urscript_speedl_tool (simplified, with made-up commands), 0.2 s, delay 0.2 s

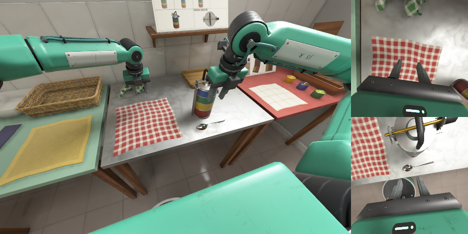R 153 272 361, -5 98 17, 96 -1 30, 40. L -181 355 517, -6 98 19, 96 0 29, 41. Base. Camera 484, 0 73 68, 100 0 0

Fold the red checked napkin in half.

right: speedl(in_tool([-0.027, -0.169, 0.178, 0.00, 0.00, 0.00]), a=5)
right: rq_move(162)
left: speedl(in_tool([0.050, 0.235, 0.110, 0.00, 0.00, 0.00]), a=5)
left: rq_move(160)
set_base([0.000, 0.000, 0.00])
